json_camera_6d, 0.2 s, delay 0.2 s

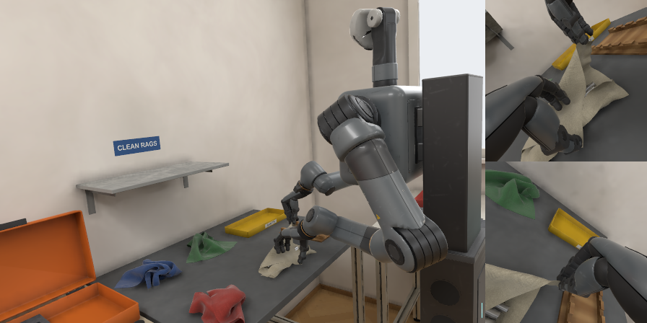R 194 231 1292, 9 99 13, -64 -4 77, 0, tips 15 42 124, 24 49 125, 6 47 124, -13 48 121. L 173 318 1133, -6 94 35, 56 32 -77, 57, tips 17 -12 123, 27 -85 124, 6 -85 124, -16 -85 121. Base. Camera 502, -8 -99 -13
{"right": {"position": [0.194, 0.231, 1.292], "rotation": [-0.766, 0.154, -0.624, -0.636, -0.043, 0.770], "gripper": 0.000, "thumb": [0.015, 0.042, 0.124], "index": [0.024, 0.049, 0.125], "middle": [0.006, 0.047, 0.124], "ring": [-0.013, 0.048, 0.121]}, "left": {"position": [0.173, 0.318, 1.133], "rotation": [0.827, -0.145, 0.543, 0.558, 0.320, -0.765], "gripper": 0.057, "thumb": [0.017, -0.012, 0.123], "index": [0.027, -0.085, 0.124], "middle": [0.006, -0.085, 0.124], "ring": [-0.016, -0.085, 0.121]}, "base": [0.000, 0.000, 0.000]}

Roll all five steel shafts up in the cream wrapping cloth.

{"right": {"position": [0.195, 0.235, 1.278], "rotation": [-0.766, 0.154, -0.624, -0.636, -0.042, 0.770], "gripper": 0.000, "thumb": [0.021, 0.075, 0.108], "index": [0.022, 0.029, 0.115], "middle": [0.006, 0.038, 0.119], "ring": [-0.013, 0.048, 0.121]}, "left": {"position": [0.181, 0.321, 1.117], "rotation": [0.828, -0.143, 0.542, 0.557, 0.320, -0.766], "gripper": 0.063, "thumb": [0.016, -0.005, 0.123], "index": [0.027, -0.085, 0.124], "middle": [0.006, -0.085, 0.124], "ring": [-0.016, -0.085, 0.121]}, "base": [0.000, 0.000, 0.000]}
